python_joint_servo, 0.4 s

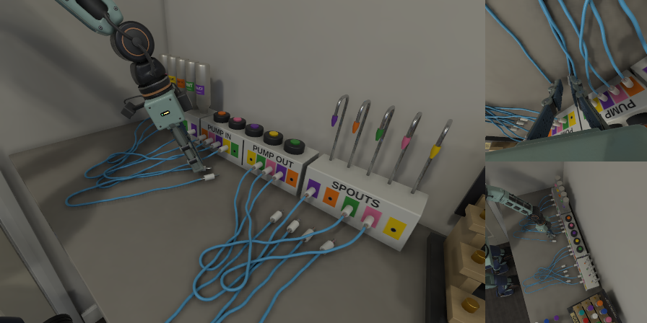R joints -48 34 -49 117 26 25 20, 535 4 907, 30 -21 -93, 55 83 -1, 19. Torso joints 335. Base. Camera 220 -419 1227, 65 56 -52, 68 -74 6
arm.servo_j([-0.838, 0.597, -0.847, 2.039, 0.446, 0.429, 0.350])
arm.gripper.move(0.019)
torso.move(0.335)
base.move(0.000, 0.000, 0.000)

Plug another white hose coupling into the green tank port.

arm.servo_j([-0.802, 0.629, -0.810, 2.020, 0.471, 0.412, 0.346])
arm.gripper.move(0.018)
